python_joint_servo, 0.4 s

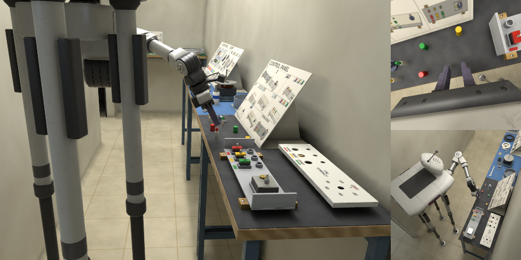R joints -24 105 93 145 108 59 -59, 460 -310 78, 15 -44 -88, -94 -33 0, 26. Torso joints 607. Base. Camera -611 -528 405, 91 25 -32, 27 -96 3
arm.servo_j([-0.415, 1.836, 1.622, 2.536, 1.883, 1.037, -1.030])
arm.gripper.move(0.026)
torso.move(0.607)
base.move(0.000, 0.000, 0.000)

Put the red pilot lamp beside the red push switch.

arm.servo_j([-0.499, 1.831, 1.632, 2.517, 1.857, 0.999, -0.921])
